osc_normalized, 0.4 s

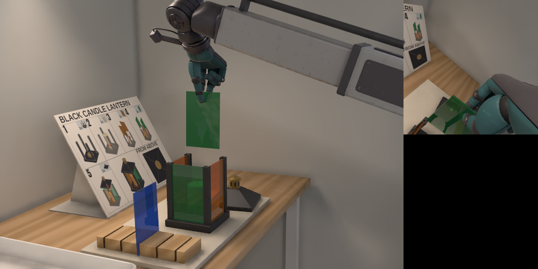R 776 -17 1096, 0 0 -100, 18 -98 0, 0, tips 15 42 121, 24 53 121, 6 53 122, -8 29 64, -17 31 56. Camera 39 1018 1256, 57 -80 -20, -81 -58 -2

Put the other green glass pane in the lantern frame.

[-0.007, -0.023, -0.036, 0.000, 0.000, 0.000, 1.00, 0.000, 0.000, 0.000, 0.000, 0.000, 0.000, 0.000, 0.000, 0.000, 0.000, 0.000, 0.000, 0.000, 0.000, 0.000]
